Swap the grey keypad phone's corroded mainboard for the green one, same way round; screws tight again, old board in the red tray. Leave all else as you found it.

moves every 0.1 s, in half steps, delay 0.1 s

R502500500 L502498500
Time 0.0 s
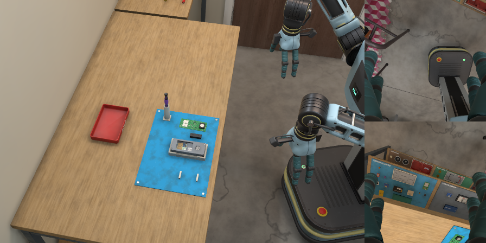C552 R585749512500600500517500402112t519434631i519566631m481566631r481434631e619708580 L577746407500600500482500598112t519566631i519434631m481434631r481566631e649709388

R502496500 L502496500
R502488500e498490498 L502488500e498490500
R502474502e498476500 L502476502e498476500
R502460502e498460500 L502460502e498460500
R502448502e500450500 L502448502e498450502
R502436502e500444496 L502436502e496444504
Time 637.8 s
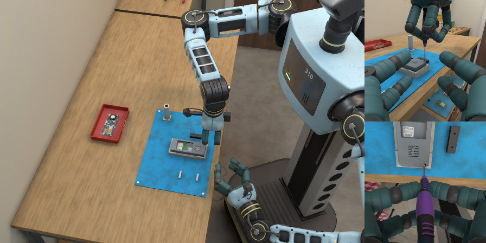C552 R521765442503600502511498599003t518490607i519509608m481505609r481495609e509715517 L531766413457495590590500543033t519525631i519475631m481475632r481525631e617731342

Ri509485486
Ri509485486
Ri509485486
Ri509485486
Ri509485486
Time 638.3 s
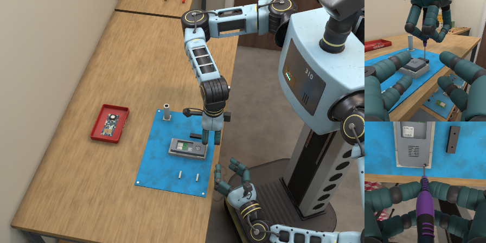C552 R521765442503600502511498599003t518490607i519509608m481505609r481495609e509715517 L531766413457495590590500543033t519525631i519475631m481475632r481525631e617731342

Ri509485486
Ri509485486
Ri509485486
Ri509485486
Ri509485486
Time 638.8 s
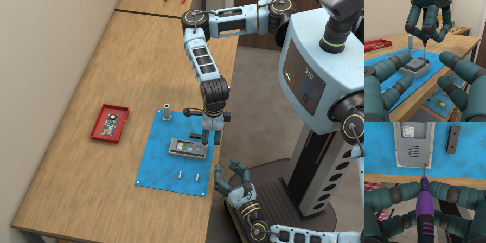C552 R521765442503600502511498599003t518490607i519509608m481505609r481495609e509715517 L531766413457495590590500543033t519525631i519475631m481475632r481525631e617731342

Ri509485486
Ri509485486
Ri509485486
Ri509485486
Ri509485486
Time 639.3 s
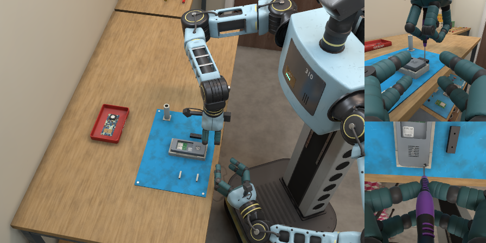C552 R521765442503600502511498599003t518490607i519509608m481505609r481495609e509715517 L531766413457495590590500543033t519525631i519475631m481475632r481525631e617731342

Ri509485486
Ri509485486
R500504504500494500500i509485486
R501504508500468500500i509485486
R499504514500436500500i509485486
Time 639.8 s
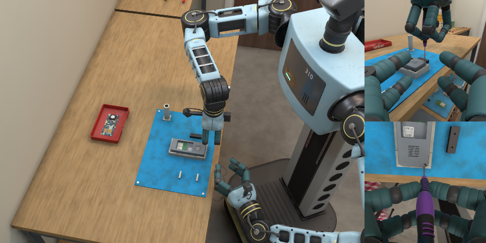C552 R521765442502600502507498600003t518490607i519509608m481505609r481495609e509715517 L531766413457495590590500543033t519525631i519475631m481475632r481525631e617731342

R497504516500410498500i509485486
R496504518500398498500i509485486
R494504519500394498500i509485486
R492504519500394500500i509485486
R491504517502394500500i509485486
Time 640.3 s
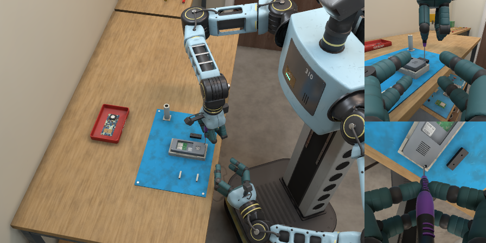C552 R520765445501600503444498583003t518490607i519509608m481505609r481495609e508714519 L531766413457495590590500543033t519525631i519475631m481475632r481525631e617731342

R489504515502394500500i509485486
R487504511502392500500i509485486
R485504509500392500500i509485486
R485504507500392498500i509485486
R484504505500394498500i509485486
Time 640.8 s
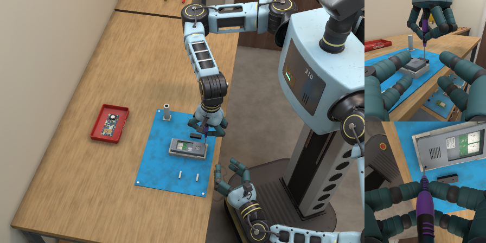C552 R517765447498600503403497524003t518490607i519509608m481505609r481495609e508712521 L531766413457495590590500543033t519525631i519475631m481475632r481525631e617731342

R484504503502394500500i509485486
R484504501502394500500i509485486
R484504497500392500500i509485486
R486504495500398500500i509485486
R490504497500426500500i509485486
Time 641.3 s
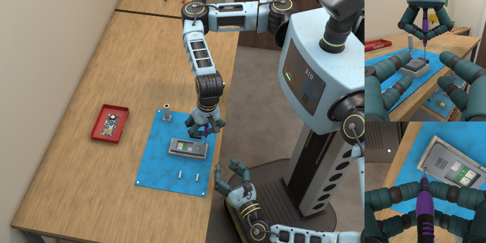C552 R514765446497600501412498453003t518490607i519509608m481505609r481495609e508711522 L531766413457495590590500543033t519525631i519475631m481475632r481525631e617731342

Rt499510492i509485486
R498504502500482502500i509485486
Ri509485486
Ri509485486
R500504502502500500500i509485486
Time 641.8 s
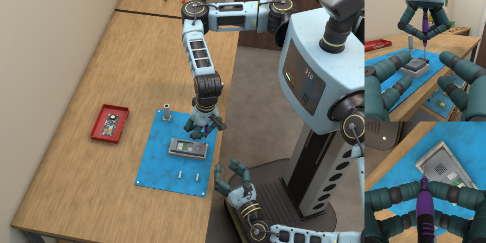C552 R513765446496600500422497437003t518490607i519509608m481505609r481495609e508711522 L531766413457495590590500543033t519525631i519475631m481475632r481525631e617731342

Ri509485486
Ri509485486
R500504504i509485486
Ri509485486
R500502504i509485486
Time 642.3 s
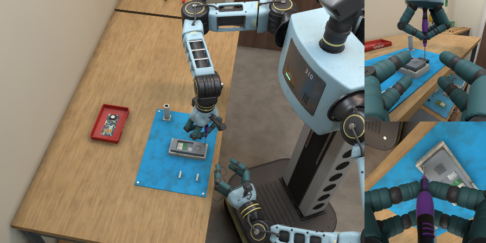C552 R513765446497600501422498437003t518490607i519509608m481505609r481495609e508711522 L531766413457495590590500543033t519525631i519475631m481475632r481525631e617731342

Ri509485486
R500500504i509485486
Ri509485486
R500498504i509485486
Ri509485486
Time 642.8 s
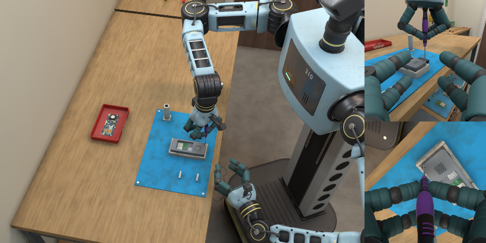C552 R513765446497600501422498437003t518490607i519509608m481505609r481495609e508711522 L531766413457495590590500543033t519525631i519475631m481475632r481525631e617731342

R502496502i509485486
R502496502i509485486
Ri509485486
R502496502i509485486
R500494502i509485485
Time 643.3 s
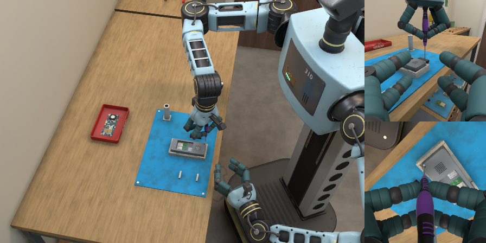C552 R513765446497600501422498437003t518490607i519509608m481505609r481495609e508711522 L531766413457495590590500543033t519525631i519475631m481475632r481525631e617731342

Ri509485485
Ri509485486
Ri509485486
Ri509485485
Ri509485485
Ri508485485
R502498502i508485486
R502494502i508485486
R502490502498500500500i508485485
R501492506496504498500i508485485
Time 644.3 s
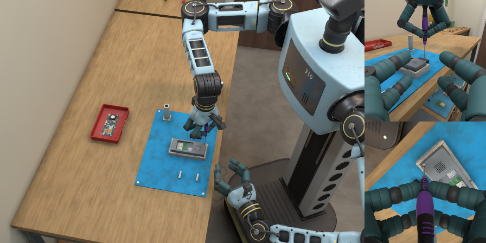C552 R513764446497600501422498437003t518490607i519509608m481505609r481495609e508710522 L531767413457495590590500543033t519525631i519475631m481475632r481525631e617731342

R499494508491506495500i508485485
R497498512485512491500i508485485
R497502516481514488500i508485485
R496504520474520482500i508485485
R496506524470524479500i508485485
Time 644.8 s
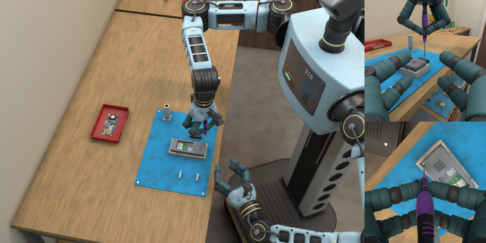C552 R513763447501600493418497442003t518490607i519509608m481505609r481495609e509712529 L531767412457495590590500543033t519525631i519475631m481475632r481525631e617731342

R494510527464528475500i508485485
R497514528459532473500i508485485
R497518530455534472500i508485485
R499522530455534472500i508485485
R500524528457532474500i508485485
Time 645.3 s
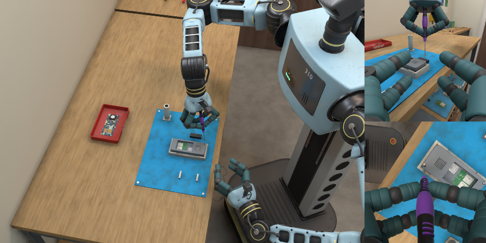C552 R512766452515593466408500461003t518490607i519509608m481505609r481495609e516718548 L531766413457495590590500543033t519525631i519475631m481475632r481525631e617731342

R502526524462530475500i508485485
R502522520468526479500i508485485
R503520516472522482500i508485485
R503516512479516486500i508485485
R503512510483514489500i508485485
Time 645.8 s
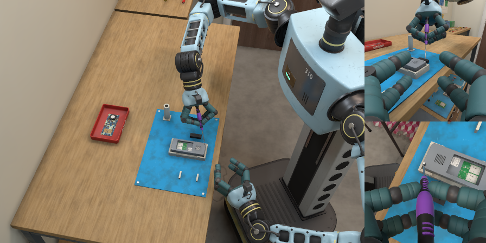C552 R512770455519579442403508478003t518490607i519509608m481505609r481495609e525721561 L531766413457495590590500543033t519525631i519475631m481475632r481525631e617731342

R503508506489508493500i508485485
Ri508485485
Ri508485485
Ri508485485
Ri508485485
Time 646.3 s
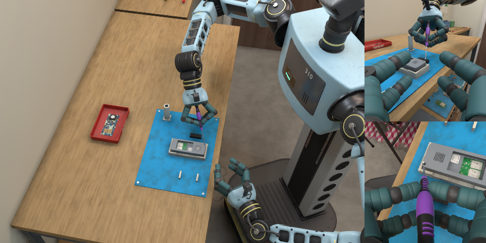C552 R513771456520574436402511482003t518490607i519509608m481505609r481495609e527722563 L531766413457495590590500543033t519525631i519475631m481475632r481525631e617731342

Ri508485485
Ri508485485
Ri508485485
R504498500i508485485
Ri508485485
Ri508485485
R502500500i508485485
R502500500i508485485
Ri508485485
Ri508485485
Ri508485485
R502500498498500500500i508485485
Ri508485485
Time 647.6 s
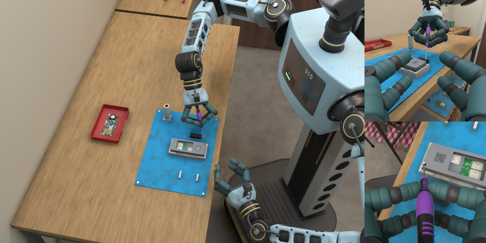C552 R513771455520574436402511482003t518490607i519509608m481505609r481495609e527722563 L531766413457495590590500543033t519525631i519475631m481475632r481525631e617731342

R502502496i508485485
R502502498i508485485
R502504498i508485485
Ri508485485
R502502498i508485485
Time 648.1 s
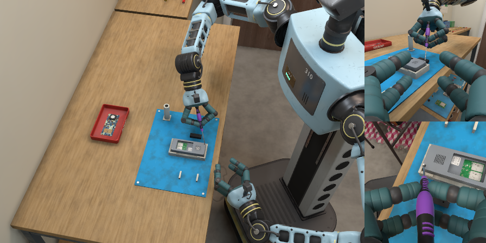C552 R513772455520574436402511482003t518490607i519509608m481505609r481495609e527723562 L531766413457495590590500543033t519525631i519475631m481475632r481525631e617731342

R504502498i508485485
Ri508485485
Ri508485485
R502502500i508485485
Ri508485485
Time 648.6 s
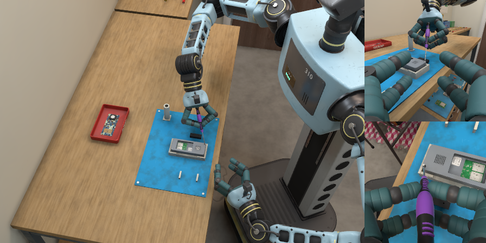C552 R513772454520574436402511482003t518490607i519509608m481505609r481495609e527723562 L531766413457495590590500543033t519525631i519475631m481475632r481525631e617731342

Ri508485485
Ri508485485
Ri508485485
Ri508485485
Ri508485485
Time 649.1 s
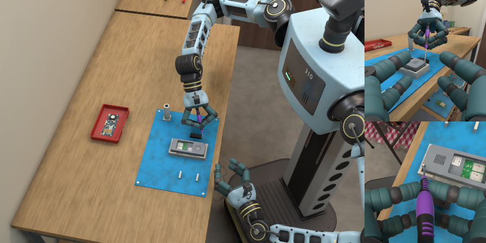C552 R513773454520574435402511482003t518490607i519509608m481505609r481495609e527723562 L531767413457495590590500543033t519525631i519475631m481475632r481525631e617731342

R502498500i508485485
Ri508485485
Ri508485485
Ri508485485
Ri508485485
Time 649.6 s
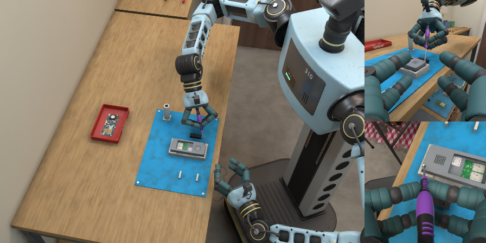C552 R513773454520574436402511482003t518490607i519509608m481505609r481495609e527723562 L531766413457495590590500543033t519525631i519475631m481475632r481525631e617731342

Ri508485485
Ri508485485
R502500502498500498500i508485485
R502502502496500498500i508485485
R502506502490500497500i508485485
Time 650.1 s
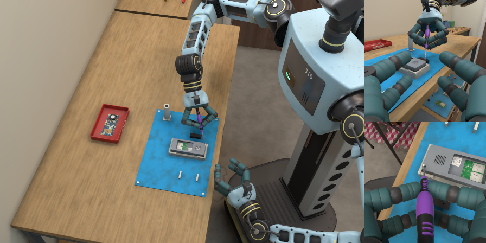C552 R513773454520573435402511482003t518490607i519509608m481505609r481495609e527723562 L531767413457495590590500543033t519525631i519475631m481475632r481525631e617731342

R502508504484500495500i508485485
R502510504479500492500i508485485
R501510506477500492500i508485486
R500512504477500492500i508485485
R502510504477500492500i508485485
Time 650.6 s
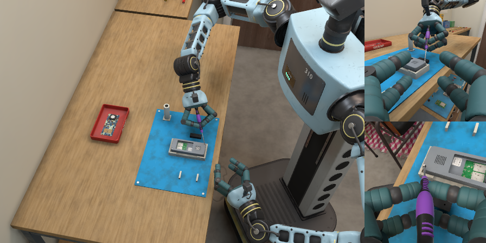C552 R513774455523564427403513481003t518490607i519509608m481505609r481495609e530725564 L531767413457495590590500543033t519525631i519475631m481475632r481525631e617731342

R502512504477500492500i508485485
R502512504477500492500i508485486
R500510502479500494500i508485486
Ri508484486
Ri508485486
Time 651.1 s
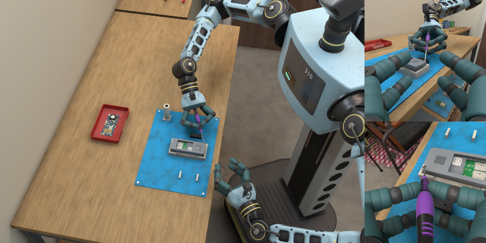C552 R513776455526551418403515479003t518490607i519509608m481505609r481495609e533728566 L531766413457495590590500543033t519525631i519475631m481475632r481525631e617731342

Ri508485486
Ri507485486
Ri507485486
Ri507485485
Ri507485485
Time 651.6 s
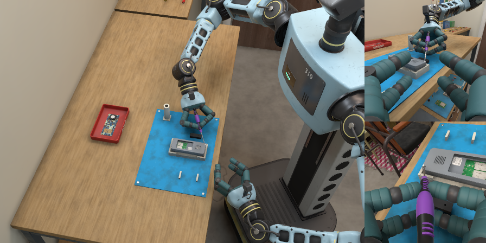C552 R513776455526550417404515478003t518490607i519509608m481505609r481495609e533728566 L531766413457495590590500543033t519525631i519475631m481475632r481525631e617731342

Ri507485485
Ri507485486
Ri507485486
Ri507485485
Ri507484485
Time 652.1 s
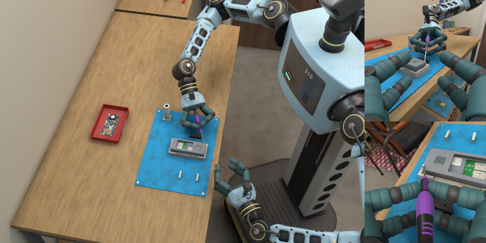C552 R513776455526550417404515478003t518490607i519509608m481505609r481495609e533728566 L531766413457495590590500543033t519525631i519475631m481475632r481525631e617731342

Ri507485485
Ri507485485
Ri507485485
Ri507485485
Ri507484485
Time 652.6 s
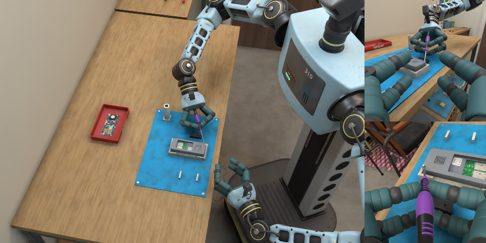C552 R513776455526550417404515478003t518490607i519509607m481505609r481495609e533728566 L531766413457495590590500543033t519525631i519475631m481475632r481525631e617731342

Ri507484485 L498498504498500500500t500490500i500509500m500511500r500490500
Ri507485485 L493498515496500498500t500487500i500512500m500513500r500488500
Ri507485485 L483498530492500497500i500512500m500512500r500488500
Ri507484485 L472498547488500495500i500505500m500507499r500494500
Ri507484485 L459498562483500493500t500498499m500503499r500498499
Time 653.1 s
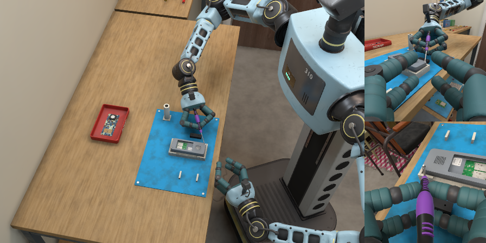C552 R513776455526550417404515478003t518490607i519509607m481505609r481495609e533728566 L529767415458498590591500543010t519513631i519486631m481486632r481514631e615732343

Ri507484485 L449500579479500490500t500499500i500502500m500502500r500498500
Ri507485485 L445504585475500490500m500501500
Ri507485485 L445506583475498490500
Ri507484485 L452506575477498492500e415484510
Ri507484485 L463506560483498491500e422474507
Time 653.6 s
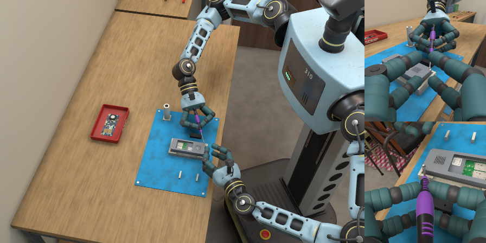C552 R513776455526550417404515478003t518490607i519509607m481505609r481495609e533728566 L518768431458513590591500542007t519511631i519488631m481489631r481511631e602734345

Ri507484485 L474508543487500493500e436474506
Ri507485485 L484514527e457486508
Ri507485485 L491516517e473496508
Ri507484485 L497514510e483502508
Ri507484485 L499514506498498500500e488502505
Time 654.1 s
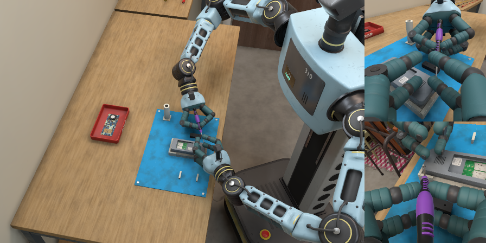C552 R513776455526550417404515478003t518490607i519509607m481505609r481495609e533728566 L513770438459521589591500542007t519511631i519489631m481489631r481511631e593731346

Ri507484485 L500510504
Ri507484485 L502508502
Ri507484485 L502506500
Ri507484485
Ri507484485
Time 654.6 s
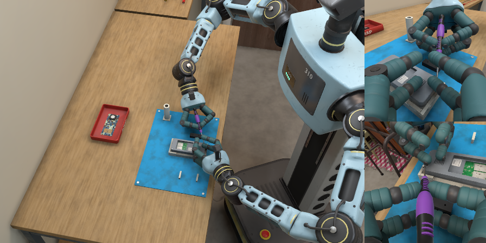C552 R513776455526550417403515479003t518490607i519509608m481505609r481495609e533728566 L513772439458521588590500543007t519511631i519489631m481489631r481511631e592732346

Ri507484485
Ri507484485
Ri507484485
Ri507484485
Rt500510493i507484485
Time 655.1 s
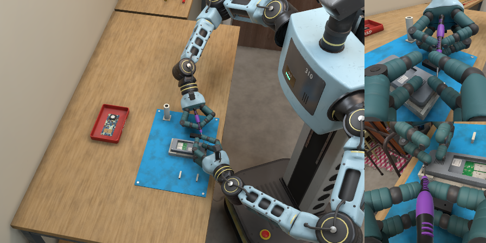C552 R513776455526550417403515479003t518490607i519509608m481505609r481495609e533728566 L513772439458521588590500543007t519511631i519489631m481489631r481511631e592732346

Ri507484485
Ri507484485
Ri507484485
Ri507484485 Lr500501500
Ri507484485
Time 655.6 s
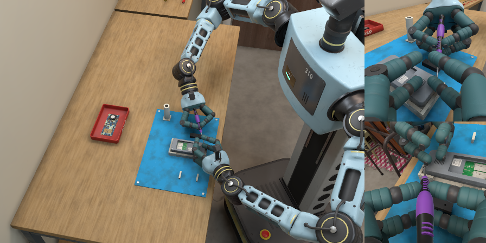C552 R513776455526550417403515479003t518490607i519509608m481505609r481495609e533728566 L513772439458521588590500543007t519511631i519489631m481489631r481511631e592732346

Ri507484485
Ri507484485
Ri507484485
Ri507484485
Ri507484485
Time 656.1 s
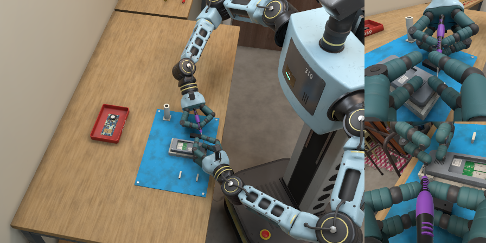C552 R513776455526550417404515479003t518490607i519509608m481505609r481495609e533728566 L513772439458521588590500543007t519511631i519489631m481489631r481511631e592732346

Ri507484485
Ri507484485
Ri507484485
Ri507484485
Ri507484485
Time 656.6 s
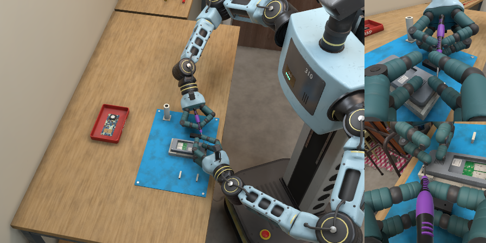C552 R513776455526550417404515479003t518490607i519509608m481505609r481495609e533728566 L513772439458521588590500543007t519511631i519489631m481489631r481511631e592732346

Ri507484485
Ri507484485
Ri507484485
Ri507484485
Ri507484485 Lm500499501
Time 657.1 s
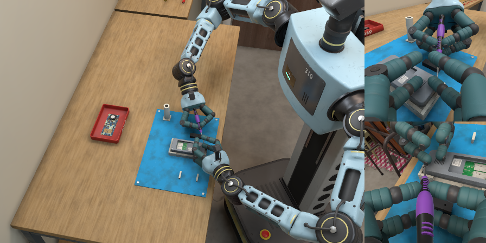C552 R513776455526550417404515478003t518490607i519509608m481505609r481495609e533728566 L513772439458521588590500543007t519511631i519489631m481489631r481511631e592732346

Ri507484485
Ri507484485
Ri507484485 Lr500499500
Ri507484485 Lr500499500
Ri507484485
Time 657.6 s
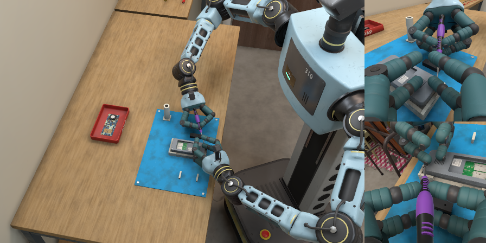C552 R513776455526550417404515478003t518490607i519509608m481505609r481495609e533728566 L513772439458521588590500543007t519511631i519489631m481489631r481511631e592732346

Ri507484485
Ri507484485 Lm500499500
R502498502i507484485
R500498502i507484485
R499496506i507484485
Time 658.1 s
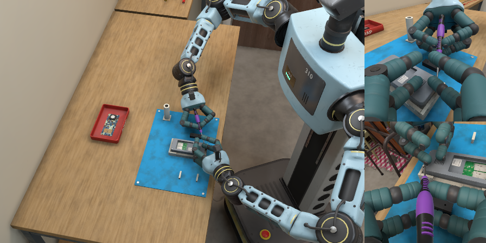C552 R513776455526550417404515478003t518490607i519509608m481505609r481495609e533728566 L513772439458521588590500543007t519511631i519489631m481489631r481511631e592732346

R497494508i507484485 L502504500
R497486514502500502500i507484485 L504494498r500500499
R496480518508500503500i507485485 L505482493t500504500i500496500m500495500r500505500e499480492
R494468525517500507500i507485485 L507476493500488502500m500494500e515486489
R495458529525498508500i507485485 L514478497502476504500i500497500m500496500
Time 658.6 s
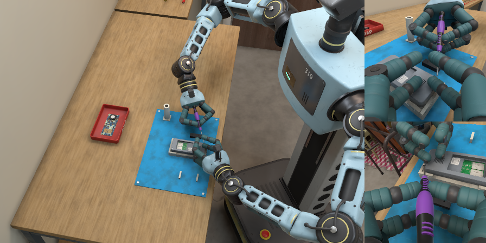C552 R512774458526552419403515479003t518490607i519509608m481505609r481495609e534726568 L513771438458521588590500543010t519513631i519487631m481487631r481513631e593730345

R494458527527498508500i507485485 L520482502505458506500m500499500
R494462523525500508500i507485485e492464505 L525484506507444507500
R495474516519500506500i507485485 L527484506507434509500m500501500
Ri507485485 L528486501507428509500r500499500e644636582
Ri507485485 L528484498507424509500e651638615
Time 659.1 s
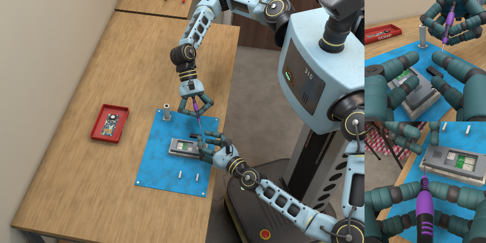C552 R510768463523565428403513481003t518490607i519509608m481505609r481495609e533719569 L516767440432516571572502569014t519515631i519485631m481485631r481516631e611745350

Ri507485485 L524484496507420509500e652630655
Ri507485485 L522482496509420509500e650614691
Ri507485485 L520486494507428509500e634582699
Ri507485485 L517490492503440508500
Ri507485485 L511494493487460509500
